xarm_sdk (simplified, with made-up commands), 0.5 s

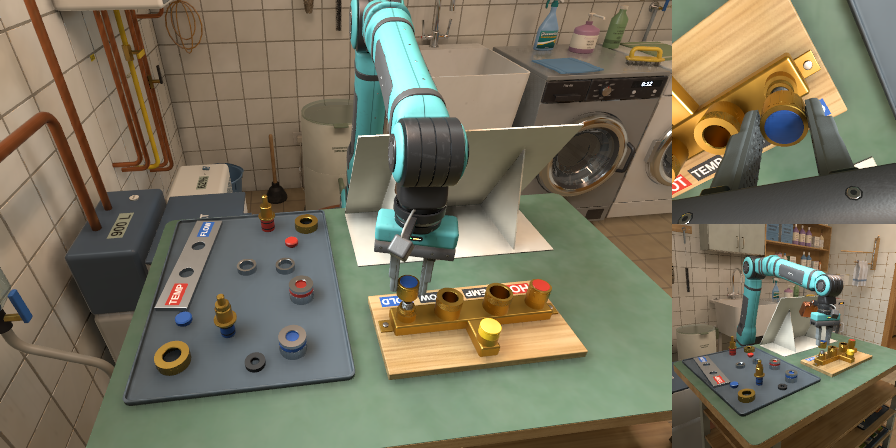R 742 -54 940, 0 0 -100, -31 -95 1, 33. Base. Camera 1201 -222 1392, -81 10 -58, 12 99 0
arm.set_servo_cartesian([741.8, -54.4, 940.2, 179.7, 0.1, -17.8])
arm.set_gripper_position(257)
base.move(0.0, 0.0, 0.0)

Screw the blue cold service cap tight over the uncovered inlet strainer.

arm.set_servo_cartesian([743.0, -52.3, 933.1, 179.9, 0.0, -17.6])
arm.set_gripper_position(132)
base.move(0.1, -0.2, 0.0)
